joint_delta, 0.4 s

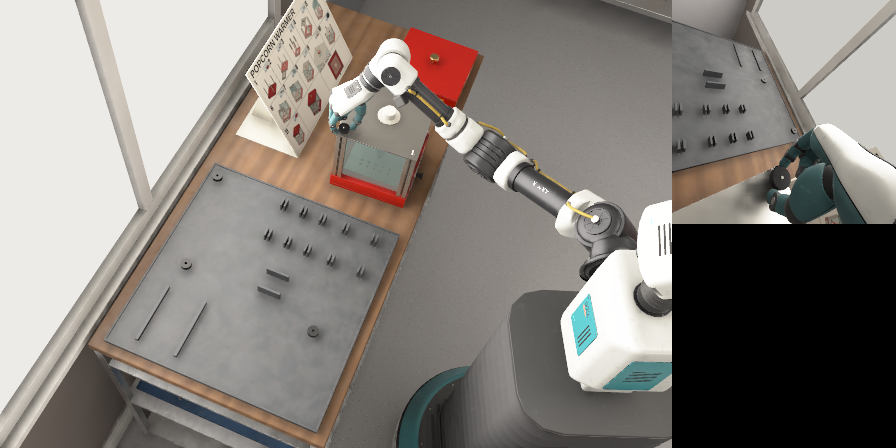R joints 51 51 66 61 -92 -36, 528 -568 236, 1 0 -100, 93 37 1, 17, tips 16 25 124, 16 70 125, 6 45 69, -10 41 62, -22 41 56. Torso joints 342. Base. Camera 641 518 1583, -6 -51 -86, -100 -1 8

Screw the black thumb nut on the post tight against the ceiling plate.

R500500500500500500486t484510499i515491499m500500499r500500500l500500500 B500500500
